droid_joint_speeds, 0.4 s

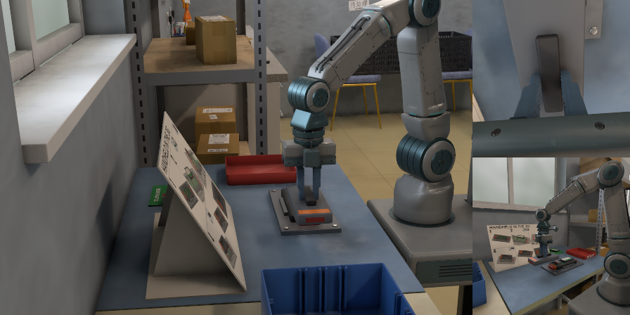R joints -20 5 9 119 -1 56 -60, 394 179 929, 0 -1 -100, -100 2 0, 21. Torso joints 392. Base. Camera 646 1450 1432, -7 -95 -31, -100 8 -3

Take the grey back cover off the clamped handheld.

[-0.25, 0.35, 0.15, -0.26, -0.11, -0.08, 0.44, 1.00, 0.000, 0.000, 0.000, 0.000]
